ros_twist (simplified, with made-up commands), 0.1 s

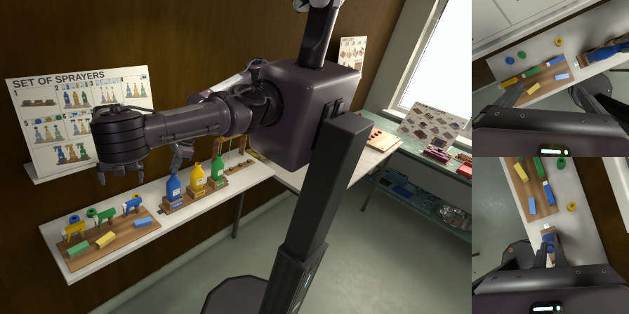R 435 177 1003, 8 31 -95, 96 -27 0, 13. L 423 397 1051, 23 -13 -96, -50 -87 0, 110. Base. Camera -351 731 1691, 55 -65 -53, -70 -70 13

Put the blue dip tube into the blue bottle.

right_twist: {linear: {x: 0.004, y: 0.002, z: -0.003}, angular: {x: 0.00, y: 0.00, z: 0.00}}
right_gripper: {position: 0.000}
left_twist: {linear: {x: 0.000, y: 0.000, z: 0.000}, angular: {x: 0.00, y: 0.00, z: 0.00}}
left_gripper: {position: 0.110}
cmd_vel: {linear: {x: 0.000, y: 0.000}, angular: {z: 0.00}}
